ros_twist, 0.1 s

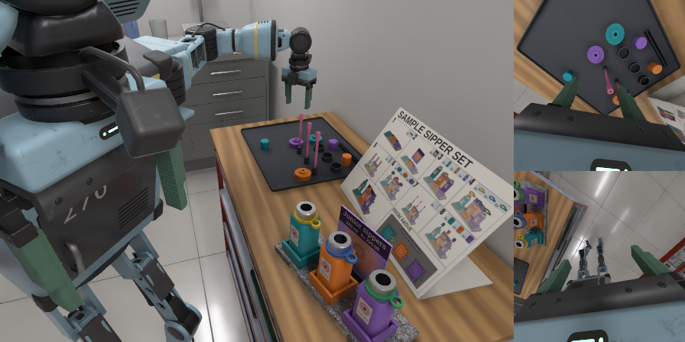R 395 -174 459, 0 0 -100, 0 -100 0, 110. L 190 719 196, 2 -1 -100, 98 -20 2, 69. Base. Camera 587 -290 658, -40 71 -57, 88 48 -2

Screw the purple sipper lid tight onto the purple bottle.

right_twist: {linear: {x: 0.000, y: 0.000, z: 0.000}, angular: {x: 0.00, y: 0.00, z: 0.00}}
right_gripper: {position: 0.110}
left_twist: {linear: {x: -0.026, y: 0.061, z: -0.216}, angular: {x: 0.01, y: 0.00, z: 0.04}}
left_gripper: {position: 0.069}
cmd_vel: {linear: {x: 0.000, y: 0.000}, angular: {z: 0.00}}
